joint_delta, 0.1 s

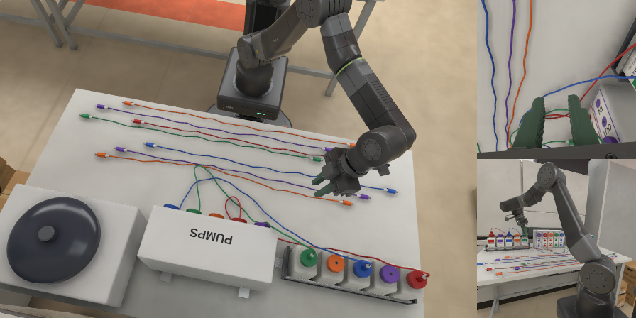R joints -39 40 59 -19 89 -67, 585 248 175, 11 -33 -94, 96 29 1, 24. Torso joints 347. Base. Camera 967 61 972, -46 -4 -89, -20 98 6

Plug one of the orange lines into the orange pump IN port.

R575450557596468578500
